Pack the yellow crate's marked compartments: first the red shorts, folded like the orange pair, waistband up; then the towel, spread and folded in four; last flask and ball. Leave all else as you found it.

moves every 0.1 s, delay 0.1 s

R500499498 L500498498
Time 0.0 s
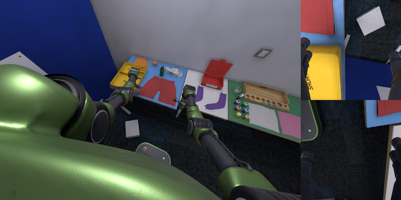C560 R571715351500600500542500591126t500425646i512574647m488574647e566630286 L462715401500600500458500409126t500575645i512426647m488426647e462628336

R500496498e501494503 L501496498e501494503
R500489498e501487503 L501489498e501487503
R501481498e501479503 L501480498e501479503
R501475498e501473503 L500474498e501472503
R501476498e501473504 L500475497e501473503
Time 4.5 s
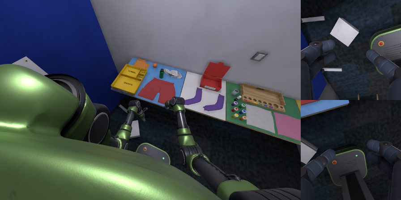C559 R547713348524597498582478448052t500465645i512535647m488535647e554648254 L476736339495599515566515426052t500535645i512466646m488466646e454653263

R480493493504517510500 L506491467496488497500
R480492493503516510500 L506491468496488497500
R481492494503515510500 L505490470497489497500
R482492495503514509500 L505490472497490497500
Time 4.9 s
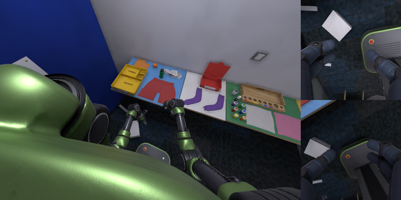C559 R540711346513599498573489432052t500465645i512535647m488535647e553650250 L478733329497599511576510435052t500535645i512466646m488466646e452652254

R484492495503513509500 L504490474497491497500
R485492496502511508500 L504491476497492497500
R487493496502509508500 L504492480497493498500
R491495497501506505500 L503494485498495498500
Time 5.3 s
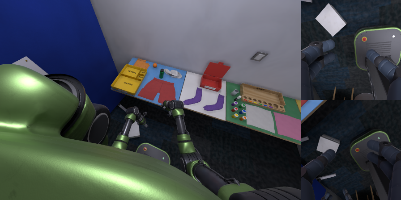C559 R535709345504600499563497423052t500465645i512535647m488535647e553651246 L479730322499600507582505443052t500535645i512466646m488466646e450650247

R495497498
hold
hold
hold
hold
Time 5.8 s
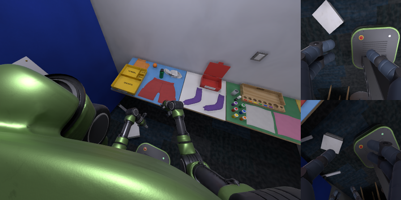C559 R533708345500600500560500420052t500465645i512535647m488535647e553651245 L480729319500600506584503446052t500535645i512466646m488466646e450649244

hold
R500499498
L500499498
R500499498
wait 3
B505498501
B514495503
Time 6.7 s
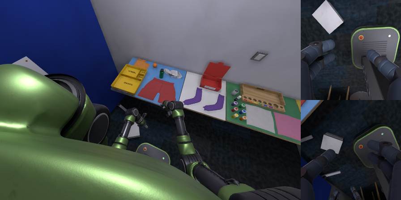C559 R533708344500600500560500420052t500465645i512535647m488535647e553651244 L480729319500600506584503446052t500535645i512466646m488466646e449649243

B525491506
B535488508
L503501503499500501500 B544486510
B550484511
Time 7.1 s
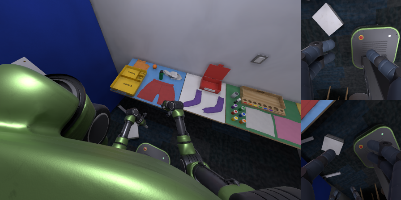C559 R543708349501600500559500419052t500465645i512535647m488535647e562651250 L490729325501600506583503444052t500535645i512466646m488466646e458649251

B555482512
B558480513
L500499499 B559480514
B558481514
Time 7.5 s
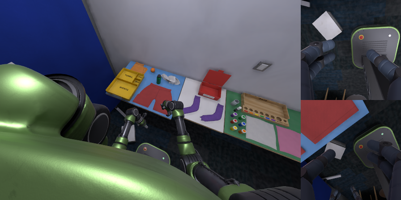C561 R536710343500600500560500420052t500465645i512535647m488535647e557654243 L483732317500600505584503446052t500535645i512466646m488466646e453652242

B556482513
B552483511
B545485510
B537487509
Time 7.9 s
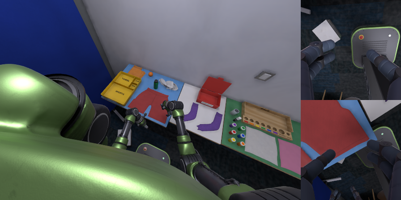C560 R533710340500600500559500419052t500465645i512535647m488535647e552653240 L480731315500600505583503444052t500535645i512466646m488466646e448651241

B528490507
B519494504
B509497502
B506500506
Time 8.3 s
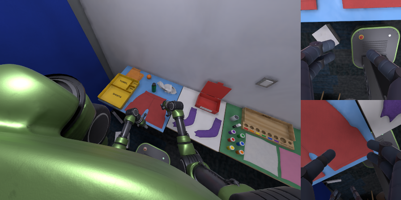C560 R534709342500600500560500420052t500465645i512535647m488535647e553652241 L481730317499600505583503445052t500535645i512466646m488466646e449650241

B513503516
B525506528
B536507540
B545509549
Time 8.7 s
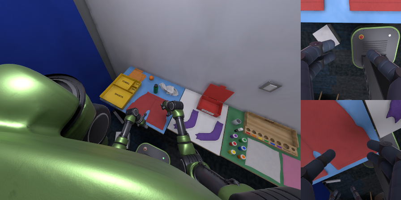C559 R533708345501600501561500421052t500465645i512535647m488535647e555652248 L480730320500600506584504446052t500535645i512466646m488466646e451650246

B552511557
B556513561
B557513564
B555513563
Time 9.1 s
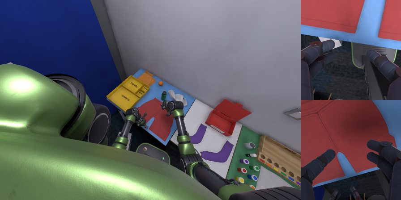C560 R526706346500600500561500421052t500465645i512535647m488535647e547649246 L473727320499600505584504446052t500535645i512466646m488466646e443647244

B552512560
B547511553
B540509545
B531507535
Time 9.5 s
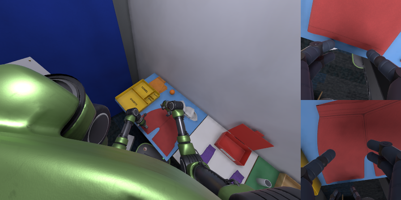C561 R530710346500600500561500421052t500465645i512535647m488535647e551653246 L477731320500600505584503446052t500535645i512466646m488466646e447651244

B521504524
B510502512
hold
hold
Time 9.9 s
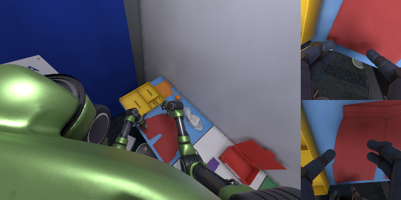C562 R532713334500600500560499420052t500465645i512535647m488535647e551656233 L478734309500600505583503445052t500535645i512466646m488466646e447654233

hold
hold
hold
hold
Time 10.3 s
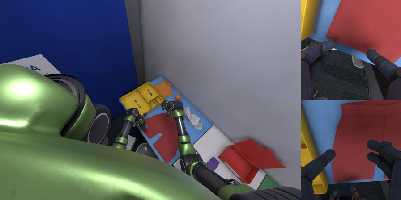C561 R533707338500600500559500420052t500465645i512535647m488535647e553651239 L480728314500600506583503445052t500535645i512466646m488466646e449649239

hold
hold
hold
hold
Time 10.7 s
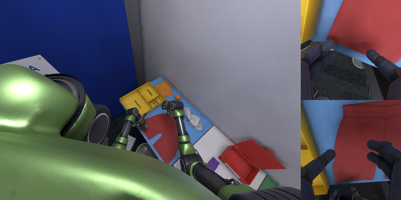C560 R533711342500600500559500419052t500465645i512535647m488535647e552654242 L480732317500600505583503444052t500535645i512466646m488466646e449652243

hold
hold
R503503502 L500501500500501500500
R505506503 L500502501499502500500
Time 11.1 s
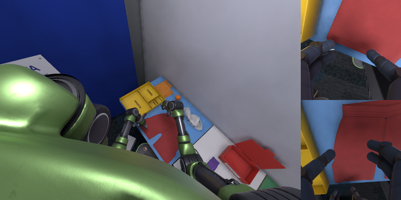C560 R533710343500600500559500419052t500465645i512535647m488535647e553654243 L480732318500600505583503444052t500535645i512466646m488466646e449652243

R508510505 L499503502499503500500
R510513507 L499504503499504500500
R512516509 L499505503499505500500
R513518509 L499506504499505500500
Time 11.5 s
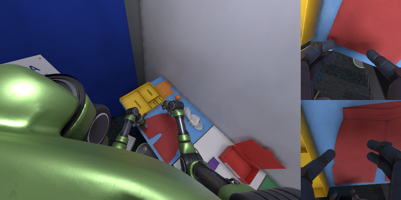C560 R535713344500600500559500420052t500465645i512535647m488535647e553653244 L480732319500600505582503442052t500535645i512466646m488466646e449652245

R512520509 L499506504498505500500
R512521509 L499507504498506500500
R511523508500499500500 L499508504498506500500
R510525507 L499509503498506500500
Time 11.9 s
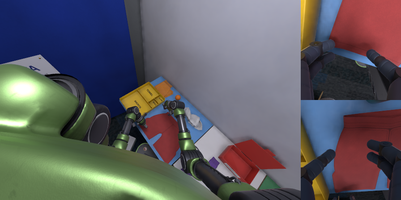C560 R539719348500600500559500419052t500465645i512535647m488535647e553652248 L479735320500600503578502437052t500535645i512466646m488466646e450653248

R508525505 L499509503498507500500
R507526504 L499509502498507500500
R506526502 L499509503
R505526502 L498509502499504500500
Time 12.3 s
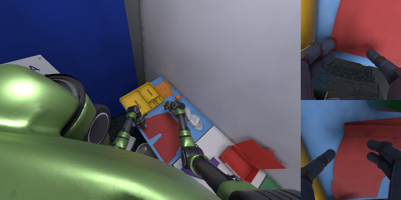C560 R542727350500600499560499420052t500465645i512535647m488535647e554651252 L479738321500600501573500432052t500535645i512466646m488466646e451654252

R504526501 L498510501
R503525501 L498509501500502500500
R503523501 L499509501
R502522500 L499508501501502500500
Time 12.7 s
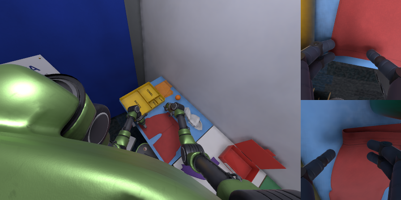C560 R543736351500600499560499420052t500465645i512535647m488535647e554650256 L479741322500600500571499429052t500535645i512466646m488466646e451654255

R501519499 L500507501
R501516500 L500506500
R501511499 L500504500
hold
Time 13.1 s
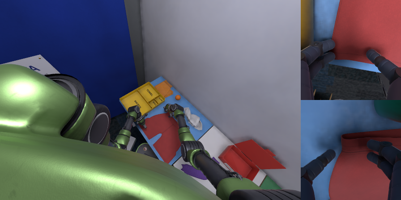C560 R544742351500600499560499420052t500465645i512535647m488535647e554649259 L478743323500600500570500428052t500535645i512466646m488466646e452655256

R500501499
hold
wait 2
R500501499 L500500499
R499502499 L500501499
